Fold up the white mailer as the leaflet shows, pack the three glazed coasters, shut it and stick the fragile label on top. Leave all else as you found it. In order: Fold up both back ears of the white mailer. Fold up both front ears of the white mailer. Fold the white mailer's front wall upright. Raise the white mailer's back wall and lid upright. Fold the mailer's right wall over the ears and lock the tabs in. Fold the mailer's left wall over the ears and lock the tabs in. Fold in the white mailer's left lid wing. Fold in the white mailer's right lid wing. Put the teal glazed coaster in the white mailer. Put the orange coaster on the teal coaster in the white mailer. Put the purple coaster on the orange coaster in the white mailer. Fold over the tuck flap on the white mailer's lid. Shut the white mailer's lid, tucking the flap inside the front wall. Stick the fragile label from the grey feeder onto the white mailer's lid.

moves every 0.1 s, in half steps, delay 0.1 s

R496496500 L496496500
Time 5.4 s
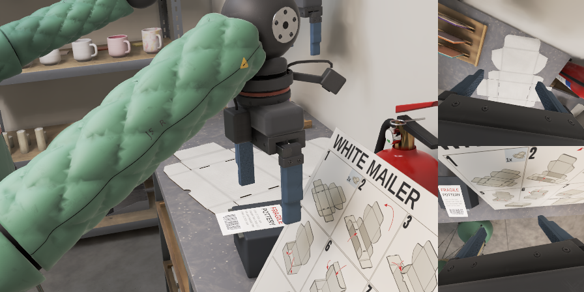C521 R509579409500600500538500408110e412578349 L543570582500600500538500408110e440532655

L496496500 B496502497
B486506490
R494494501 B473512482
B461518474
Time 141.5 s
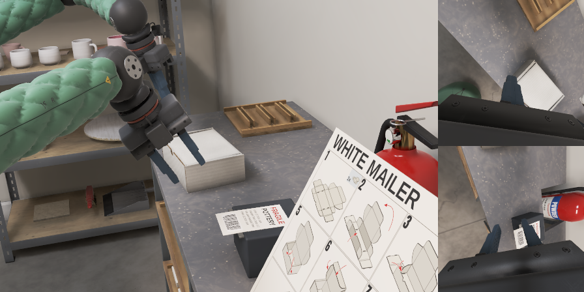C521 R480597473547586521584449519045e382560358 L461595591526596511581485443000e381531693

R508490396509504481500 L519508495477472514500
R506488406507504483500 L519506495480474513500
R504494442 L512506500488484508500
R501496480501500496500 L504500501495494503500
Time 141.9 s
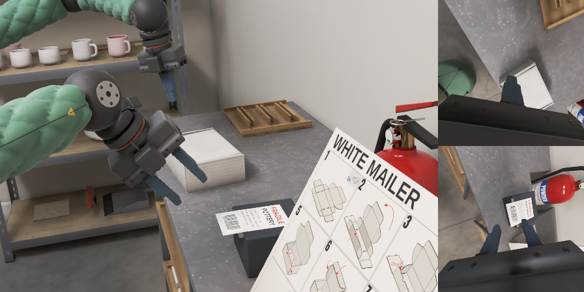C521 R481596454557579524578439514045e366566350 L465597590516599502591487460000e383536693

hold
hold
hold
hold
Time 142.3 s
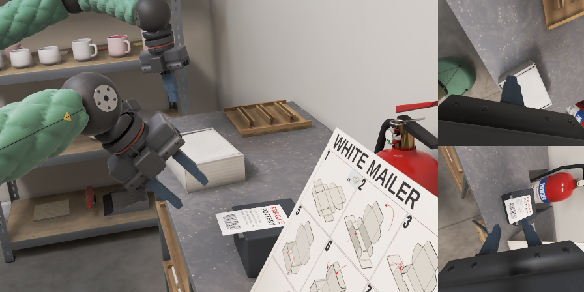C521 R482596454557578524578439514045e363567349 L465597590515599501591487461000e384536693

L497498504
R497494504
L497498504
hold
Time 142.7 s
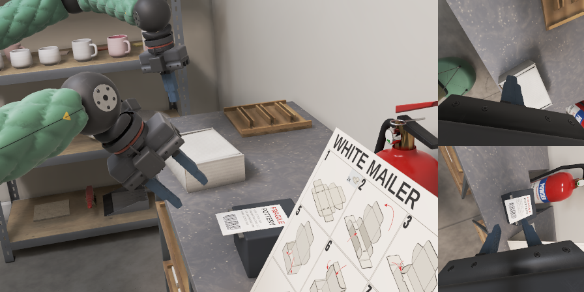C521 R482596454557578524578439514045e364567349 L465597590515599501591487461000e384536693

hold
hold
R521522510 L506502499491488507500
R546546518500502500500e551488521 L515506496482478513500
R555556522 L523510496479474515500e515524495
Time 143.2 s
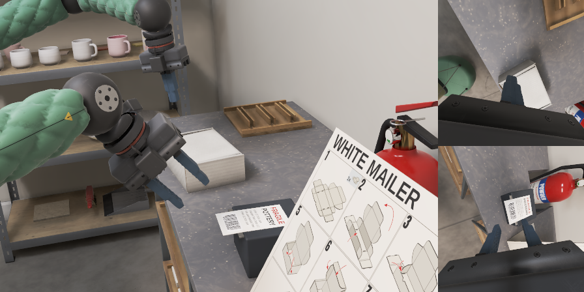C521 R485599455557578524578439514045e368566351 L466598590512599498594488467000e384539693

R551550519 L523508494479472515500e516522493
R536544514 L519506493479470515500
R525532510 L517504493477472514500
R520528512 L519504493477472514500
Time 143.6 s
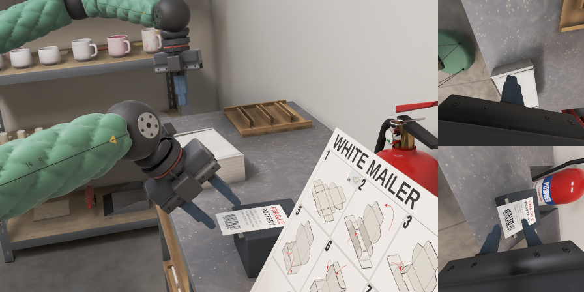C521 R495610458557578524578439514045e375565354 L471600589503599486599495486000e386542693

R518524511 L521506494479472515500
R507506507 L521508494480472513500
R496486501 L523506494478472512500
R488474500 L521504494477472514500
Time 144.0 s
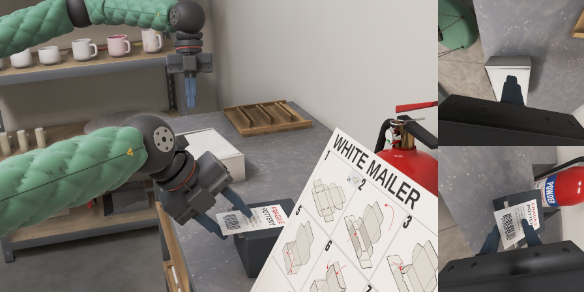C521 R499615460557578524578439514045e379565356 L476602587497595470600505508000e387548693

R486476500 L521502494477472514500
R492486501 L523504494479472515500e514528492
R498492502 L523504496480474513500e511526494
L515502496486484508500
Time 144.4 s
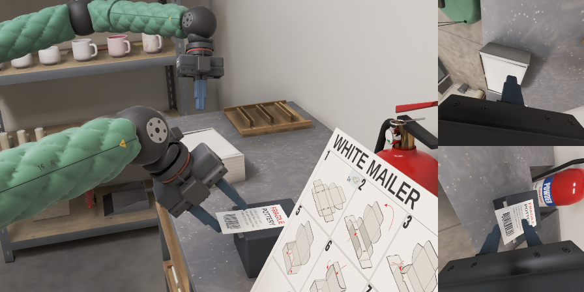C521 R497611460558578524578439513045e378565355 L482603585495588452593521529000e388555694

R498496502
hold
hold
R498496502500502500460
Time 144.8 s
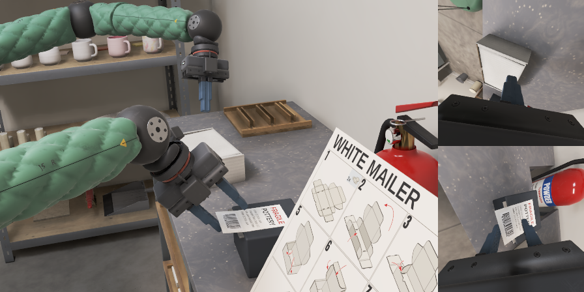C521 R497611460557578524578439513045e377565355 L484604585495586449592524532000e388556694

R498496502500502500460
R498496502500500500460
R500496502500500498462 L498498502
hold
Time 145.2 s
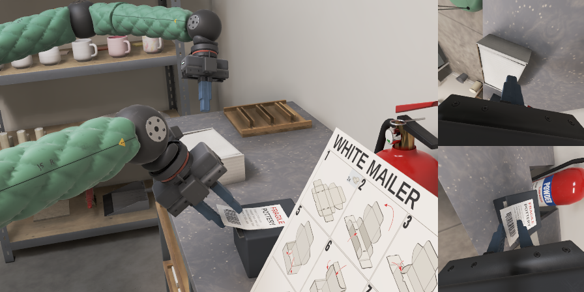C521 R497611460558578524578439513015e377565355 L483604585495586449592524532000e388556694

hold
hold
hold
R498498502
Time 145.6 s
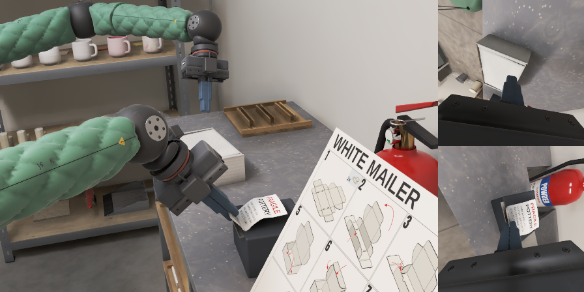C521 R498610460559577524577437513000e377565355 L484604585495586449592524532000e388556694

R504486503
R511474504
R517466507
R517460505
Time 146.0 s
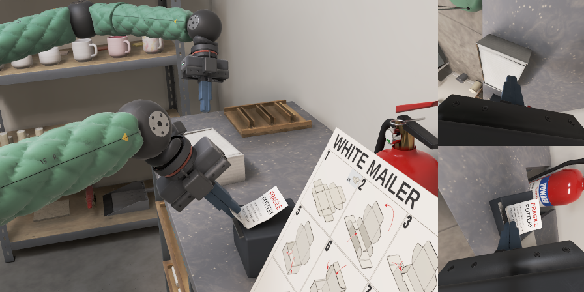C521 R500607460558578524577438513000e380564356 L484604585495586449592524532000e388556694

R518458503e526484515
R519456505e526480515
R517452505
R512446502
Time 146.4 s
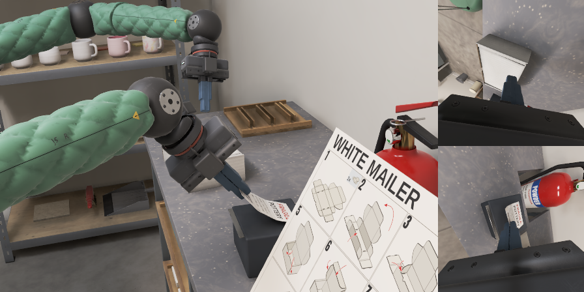C521 R504600461558578524578438513000e382561358 L484604585495586449592524532000e388556694

R504436503
R495434505
R488428512500498502500
R484438536
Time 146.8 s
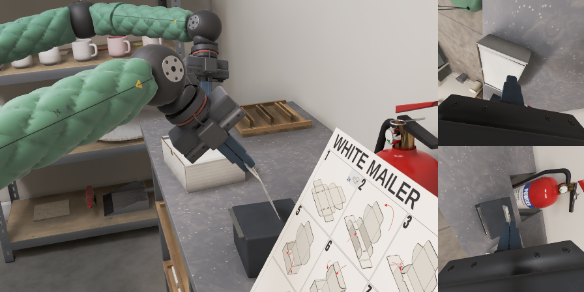C521 R505586461558578524578438513000e384557360 L483604585495586449592524532000e388556694

R483458574499496504500e551464535
R483480599497496506500
R485488609497494508500
R483496611499494508500
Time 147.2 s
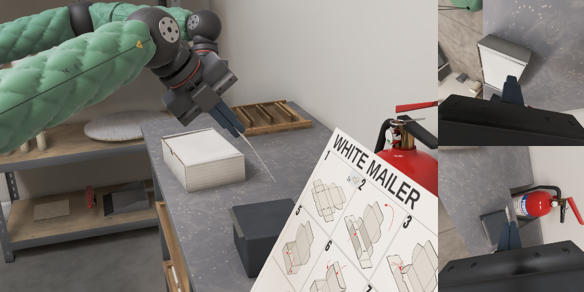C521 R502578478554580524579441516000e396550368 L484604585495586449592524532000e388556694

R483496613499494508500e576472564
R481496610499494508500e573466569
R483494611499494506500
R483494613499494506500
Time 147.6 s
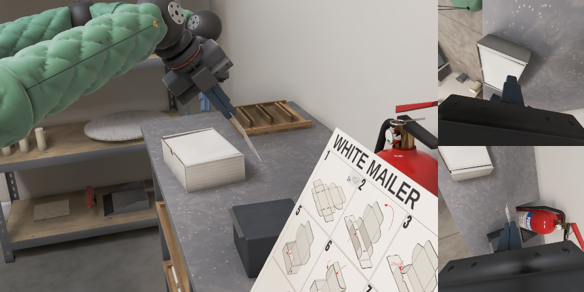C521 R498578502548584526582447520000e410543381 L484604585495586449592524532000e388556694

R483496611499494506500e569474581
R481502612499494508500
R479506610499494508500
R479512612499494506500e565490592
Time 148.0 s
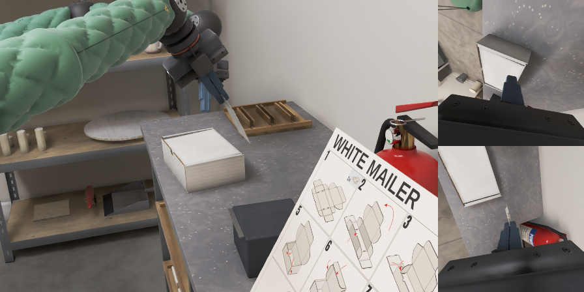C521 R495579526542587527584451524000e424538398 L484604585495586449592524532000e388556694

R481516608499494506500e559486593
R479520608497494506500
R478522606499494506500
R481516584499496506500
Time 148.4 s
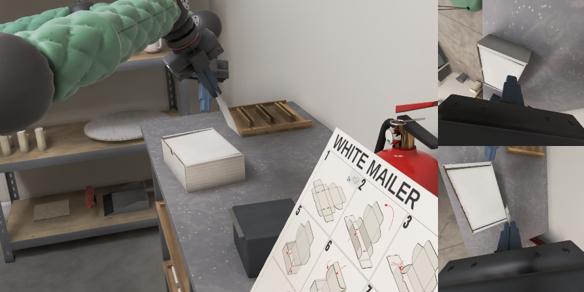C521 R492582547538589527585455528000e432535412 L484604585495586449592524532000e388555694

R492506537
hold
hold
hold
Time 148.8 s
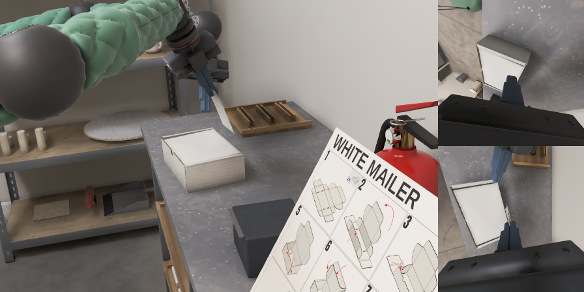C521 R490585558535590527586458530000e437536421 L483604585495586449592524532000e388555694

R498498500
hold
R500500500
hold
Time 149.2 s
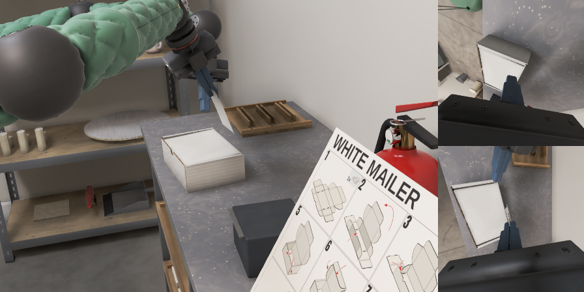C521 R490585558535590527586458530000e437536421 L483604585495586449592524532000e388555694

hold
hold
R487522492e503514496
R476546488500498500500e502522490
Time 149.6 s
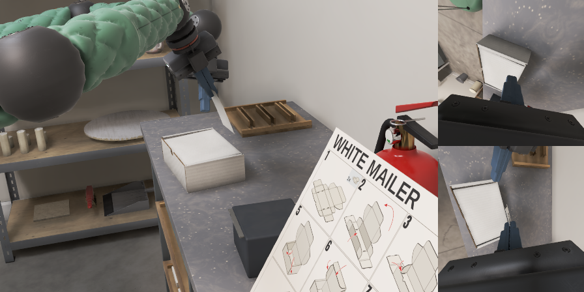C521 R489587557535590527586458530000e437536420 L483604585495586449592524532000e388555694

R464548484
R458538483 L499498492
R456538484 L511502461500498500500
R460540487 L523508425
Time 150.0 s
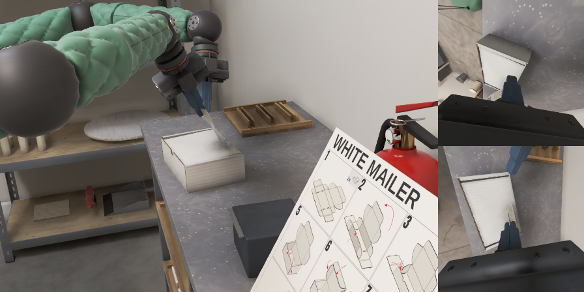C521 R481597554535590527585458531000e436540416 L485604582496586448591524533000e390556692

R466546486 L528512405
R476548488e503526494 L528516405e563508430
R481540493e504522499 L527528415
R486528498e506518503 L521538426
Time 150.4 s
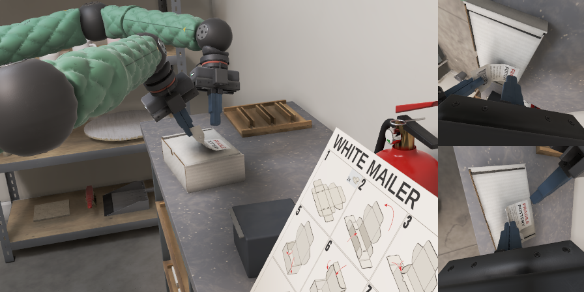C521 R476607552535590527585458531000e435544413 L491609562495586449591525533000e402556678

R492514501 L511536457
L502520486
L498510502
L497508504
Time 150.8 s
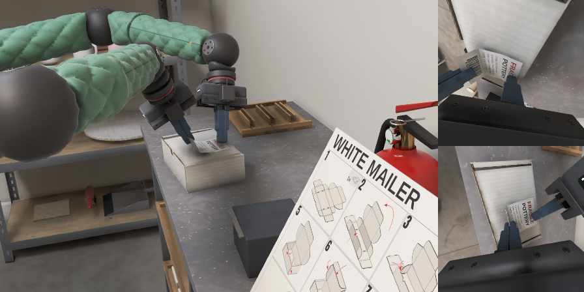C521 R475610552534590527585458531000e435545413 L493614556495586449591524533000e405559674

L498506502500498500500
L498506502
hold
hold
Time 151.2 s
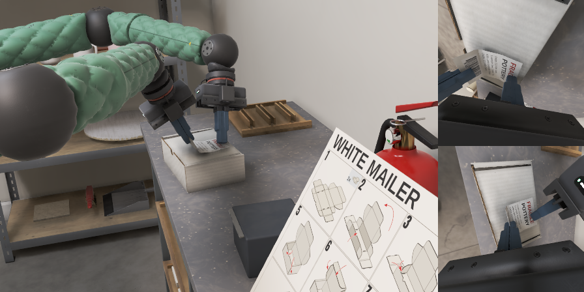C521 R475610552535590527585458531000e435545413 L493615556496586448591524533000e405559674

R498496502500500500530
hold
hold
hold
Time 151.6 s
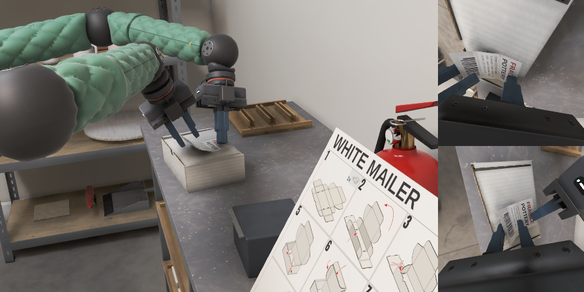C521 R475610552535590527585458531030e435545413 L493615556496586448591524533000e405559674

R499484484 L498502502
R499462449 L498494502
R499446423 L492486499
R499444413e451492429 L481474493
